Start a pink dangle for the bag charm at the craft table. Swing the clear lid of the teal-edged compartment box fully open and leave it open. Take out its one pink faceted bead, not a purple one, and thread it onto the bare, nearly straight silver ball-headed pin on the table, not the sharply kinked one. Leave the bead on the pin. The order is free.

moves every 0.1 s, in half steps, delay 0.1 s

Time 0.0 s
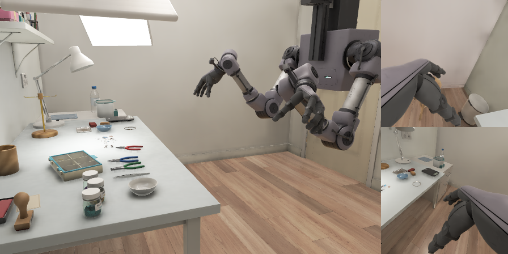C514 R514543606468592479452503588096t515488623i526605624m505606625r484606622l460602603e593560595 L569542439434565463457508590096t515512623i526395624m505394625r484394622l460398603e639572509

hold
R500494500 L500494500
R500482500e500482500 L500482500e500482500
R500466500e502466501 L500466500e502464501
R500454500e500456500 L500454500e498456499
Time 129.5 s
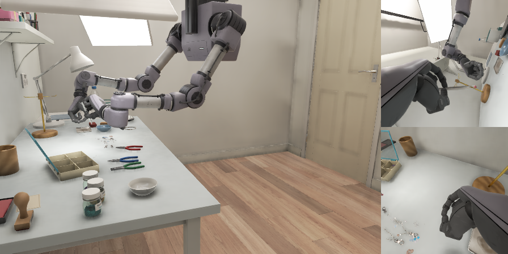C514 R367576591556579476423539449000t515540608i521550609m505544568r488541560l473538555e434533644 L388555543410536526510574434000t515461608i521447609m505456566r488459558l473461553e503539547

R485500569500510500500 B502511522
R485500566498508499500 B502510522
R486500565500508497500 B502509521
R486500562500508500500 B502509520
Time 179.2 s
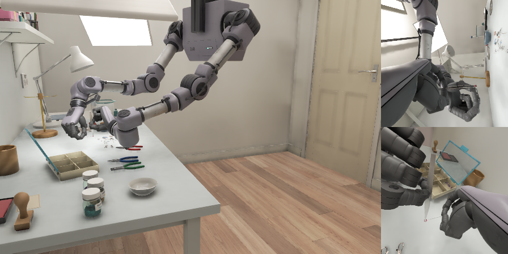C514 R387581530523597502465510407000t516542608i521549609m505544565r488542557l472539553e447529600 L398562529403516518496562422000t515461608i521447610m505456566r488459558l473461553e504527531

hold
hold
hold
hold
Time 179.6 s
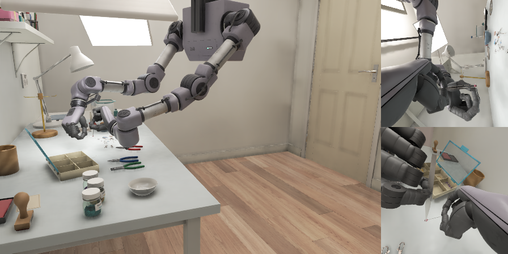C514 R387581531523597502465510407000t516542608i521549609m505544565r488542557l472539553e447529600 L398562529403516518496562422000t515461608i521447610m505456566r488459558l473461553e504527531

hold
R503500500
hold
R503500500
R502500501
R503500503
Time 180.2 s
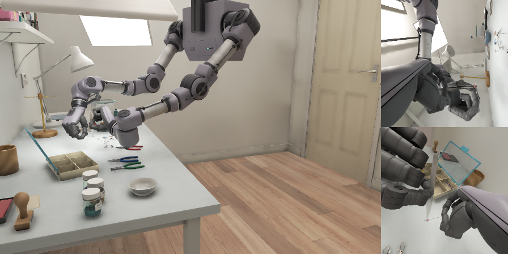C514 R388581531523597502465510407000t516542608i521549609m505544565r488542557l472539553e448529600 L398562529403516518496562422000t515461608i521447610m505456566r488459558l473461553e504527531

R504500501
R504500501
R504500501
R504500501
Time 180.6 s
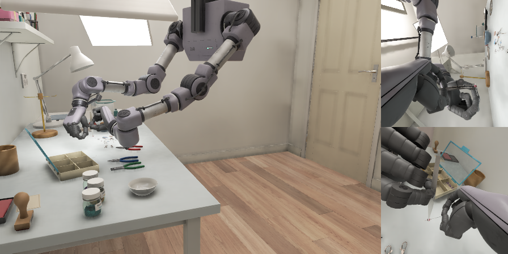C514 R388581531523597502465510407000t516542608i521549609m505544565r488542557l472539553e449530600 L398562529403516518496562422000t515461608i521447610m505456566r488459558l473461553e504527531

R504500501
R503500503
R503498503
hold
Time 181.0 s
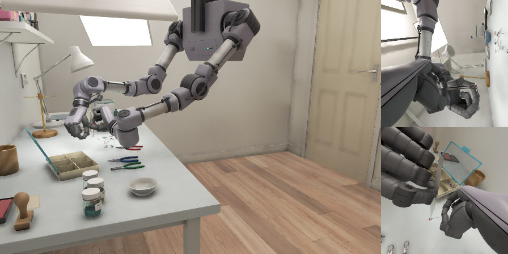C514 R389581531523597502465510407000t516542608i521549609m505544565r488542557l472539553e449531601 L398562529403516518496562422000t515461608i521447610m505456566r488459558l473461553e504527531

R503500500
hold
hold
hold
R502500501
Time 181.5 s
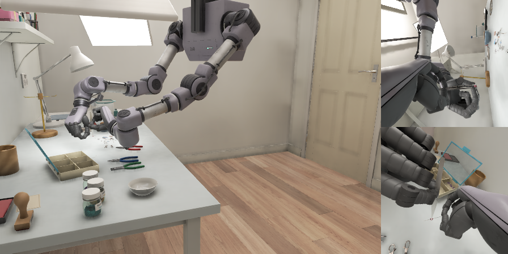C514 R390581531523597502465510407000t516542608i521549609m505544565r488542557l472539553e450531601 L398562529403516518496562422000t515461608i521447610m505456566r488459558l473461553e504527531

R503500503
R504500501
R504500501
R504500501
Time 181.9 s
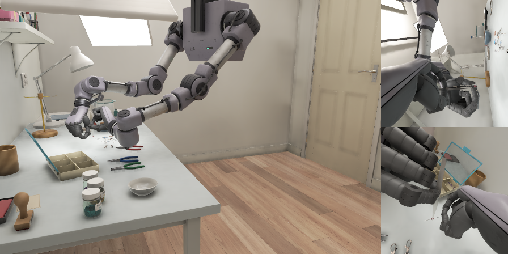C514 R390581532523597502465510407000t516542608i521549609m505544565r488542557l472539553e450531601 L398562529403516518496562422000t515461608i521447610m505456566r488459558l473461553e504527531

R506500502
hold
R504498501
R504498501
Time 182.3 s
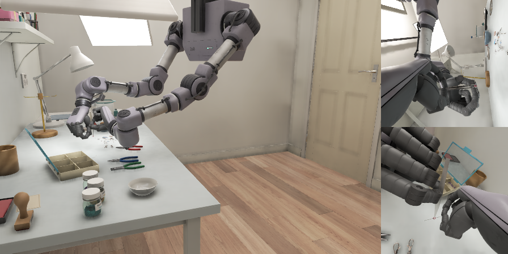C514 R392581532523597502465510407000t516542608i521549609m505544565r488542557l472539553e452532601 L398562529403516518496562422000t515461608i521447610m505456566r488459558l473461553e504527531

R506500502
hold
R503500503
hold
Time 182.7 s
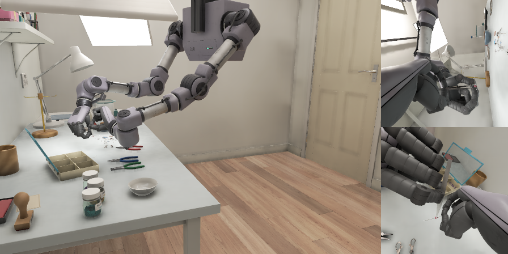C514 R392581532523597502465510407000t516542608i521549609m505544565r488542557l472539553e453533602 L398562529403516518496562422000t515461608i521447610m505456566r488459558l473461553e504527531

hold
hold
Lt501498499i500503498
Li500502499m500500501r500500501l500500501
L500500497t501499500m500501502r500500502l500500502
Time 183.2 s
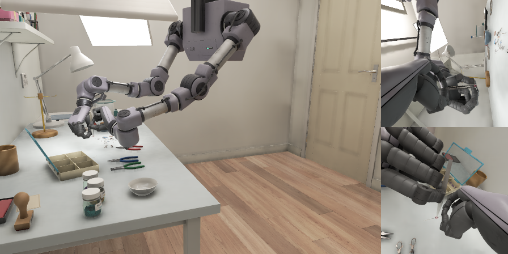C514 R392581533523597502465510407000t516542608i521549609m505544565r488542557l472539553e453533602 L398562529403516518496562422000t515461608i521447609m505456566r488459558l473461553e504527531

Li500501499m500501503l500501502
L500500497r500501502l500501502
L500502497m500500502r500501502
Lt500499500m500500502r500501502l500500502
